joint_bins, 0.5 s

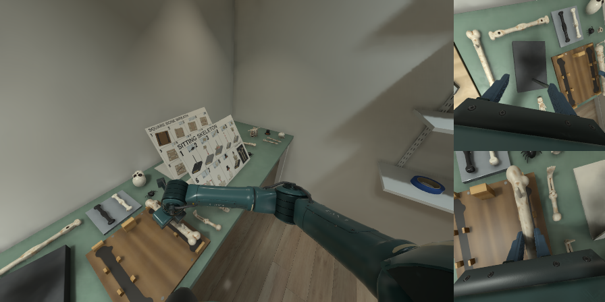R joints 59 6 -79 86 -136 74 35, 481 97 67, 33 27 -91, 65 -76 1, 21. L joints -29 54 57 119 -102 100 11, 312 496 206, 37 -12 -92, 15 -97 19, 80. Torso joints 493. Base. Camera 116 -22 570, 81 -21 -55, -25 -97 0

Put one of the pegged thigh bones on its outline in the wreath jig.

126 127 126 125 126 125 128 0 122 142 97 73 100 118 146 114 128 128 128 128
